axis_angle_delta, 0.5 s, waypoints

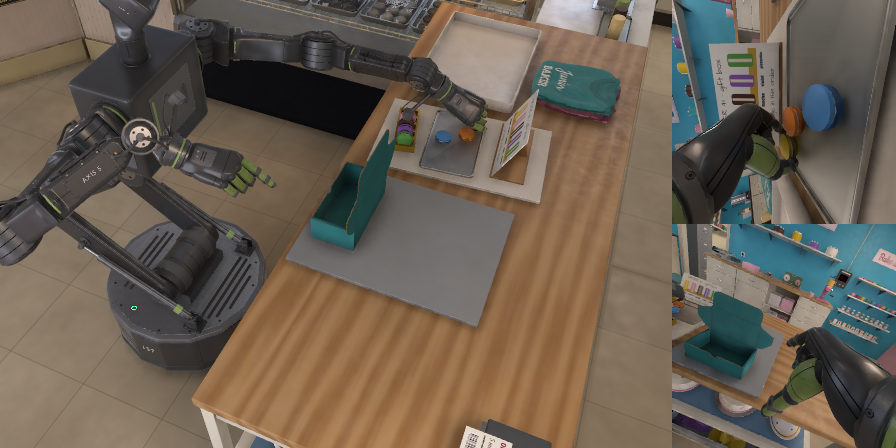R 425 -226 230, 33 34 -88, 94 0 35, 72, tips 15 -12 123, 15 106 124, 6 43 74, -10 40 66, -21 39 60. L 769 388 31, 32 60 -73, -88 47 0, 23, tips 15 -20 124, 15 -73 125, 7 -43 69, -10 -41 61, -21 -40 55. Base. Camera 923 -988 1114, -25 62 -75, 92 38 1

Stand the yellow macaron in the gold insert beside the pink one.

right position: 0.0 0.0 0.0; gripper: 7.1; thumb: 0.0 0.0 0.0; index: 0.0 0.0 0.0; middle: 0.0 0.0 0.0; ring: 0.0 0.0 0.0; little: 0.0 0.0 0.0
left position: -1.7 -0.2 5.2; rotation: -0.93 0.14 0.33 18.2; gripper: 0.9; thumb: 0.1 -0.6 0.0; index: 0.1 0.5 -0.1; middle: 0.0 0.0 0.0; ring: 0.0 0.0 0.0; little: 0.0 0.0 0.0
base: 0.0 0.0 0.0
